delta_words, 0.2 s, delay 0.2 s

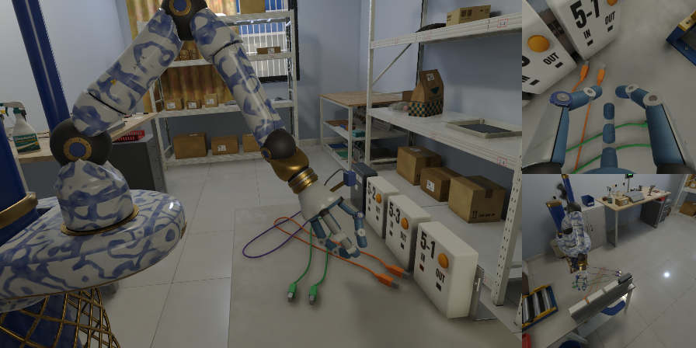R 155 352 544, 53 75 -39, -82 33 -46, 24, tips 0 -20 147, 17 10 146, -17 10 146. Base. Camera 1224, -2 32 95, 100 8 0

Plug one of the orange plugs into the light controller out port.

R right 12 down 26 away 2 tipaway 2 ccw 11 tipleft 9 open 1t500501499i500500500m500500500 B500500500
